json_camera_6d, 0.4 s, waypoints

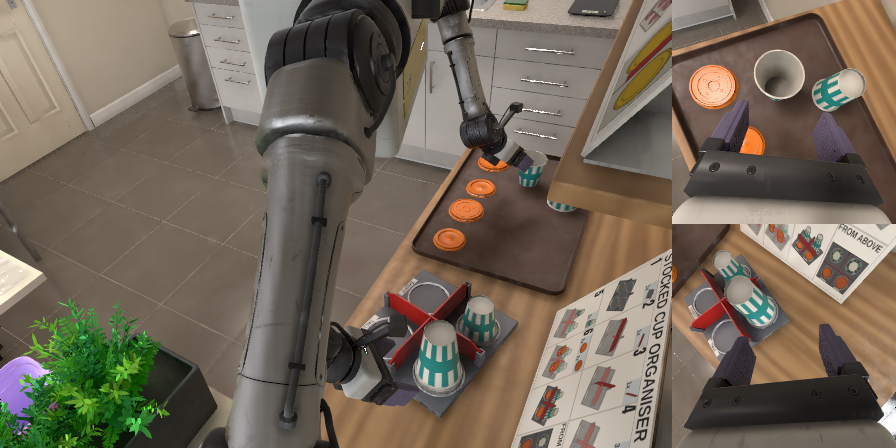R 90 230 772, 75 33 58, 31 60 -74, 79. L 469 -177 1301, 71 27 65, 44 55 -71, 79. Base. Camera 896, -11 -75 -65
{"right": {"position": [0.090, 0.230, 0.772], "rotation": [0.592, -0.728, -0.346, 0.305, 0.600, -0.740], "gripper": 0.079}, "left": {"position": [0.469, -0.177, 1.301], "rotation": [0.548, -0.792, -0.269, 0.440, 0.547, -0.712], "gripper": 0.079}, "base": [0.000, 0.000, 0.000]}

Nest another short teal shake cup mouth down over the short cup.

{"right": {"position": [0.090, 0.230, 0.772], "rotation": [0.593, -0.728, -0.345, 0.305, 0.600, -0.740], "gripper": 0.079}, "left": {"position": [0.477, -0.180, 1.318], "rotation": [0.540, -0.802, -0.255, 0.465, 0.537, -0.704], "gripper": 0.079}, "base": [0.000, 0.000, 0.000]}
